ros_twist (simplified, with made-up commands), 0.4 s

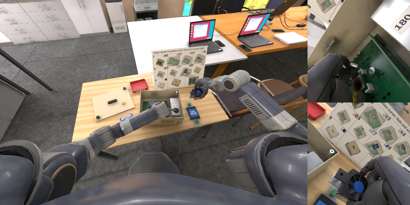R 487 -292 172, 0 0 -100, 97 25 0, 33, tips 16 14 124, 16 79 125, 6 46 63, -10 43 56, -22 42 50. L 459 -18 18, 0 22 -98, -100 2 0, 20, tips 16 -22 106, 17 -71 107, 6 -44 68, -10 -40 61, -21 -40 55. Base. Head -2 57. Camera 103 -4 673, 54 -2 -84, -3 -100 0

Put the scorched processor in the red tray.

right_twist: {linear: {x: 0.000, y: 0.000, z: 0.000}, angular: {x: 0.00, y: 0.00, z: 0.00}}
right_gripper: {position: 0.018}
right_thumb: {thumb_x: 0.000, thumb_y: 0.000, thumb_z: 0.000}
right_index: {index_x: 0.000, index_y: 0.000, index_z: 0.000}
right_middle: {middle_x: 0.000, middle_y: 0.000, middle_z: 0.000}
right_ring: {ring_x: 0.000, ring_y: 0.000, ring_z: 0.000}
right_little: {little_x: 0.000, little_y: 0.000, little_z: 0.000}
left_twist: {linear: {x: 0.000, y: 0.000, z: 0.006}, angular: {x: 0.00, y: 0.00, z: 0.00}}
left_gripper: {position: 0.006}
left_thumb: {thumb_x: 0.000, thumb_y: 0.000, thumb_z: 0.000}
left_index: {index_x: 0.002, index_y: 0.002, index_z: 0.000}
left_middle: {middle_x: 0.000, middle_y: 0.000, middle_z: -0.007}
left_ring: {ring_x: 0.000, ring_y: -0.002, ring_z: -0.004}
left_little: {little_x: -0.001, little_y: -0.003, little_z: -0.006}
cmd_vel: {linear: {x: 0.000, y: 0.000}, angular: {z: 0.000}}
head: {pan: 0.00, tilt: 0.00}
